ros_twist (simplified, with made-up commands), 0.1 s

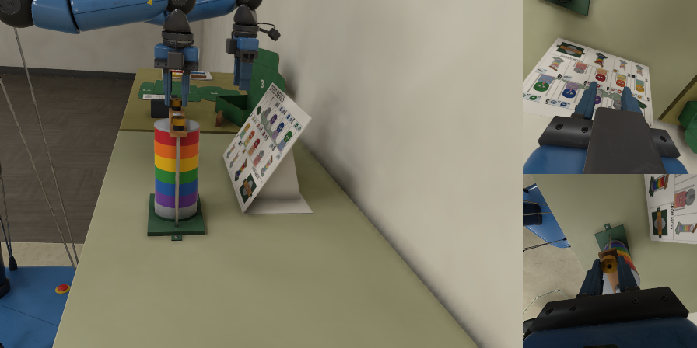R 553 70 266, 0 0 -100, 92 40 0, 28. L 631 285 283, 0 0 -100, -61 80 0, 46. Base. Camera 1046 -815 513, -27 88 -38, 94 33 9

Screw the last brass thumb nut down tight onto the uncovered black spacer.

right_twist: {linear: {x: 0.000, y: 0.000, z: 0.000}, angular: {x: 0.00, y: 0.01, z: -0.99}}
right_gripper: {position: 0.000}
left_twist: {linear: {x: 0.000, y: 0.000, z: 0.000}, angular: {x: 0.00, y: 0.00, z: 0.00}}
left_gripper: {position: 0.046}
cmd_vel: {linear: {x: 0.000, y: 0.000}, angular: {z: 0.00}}
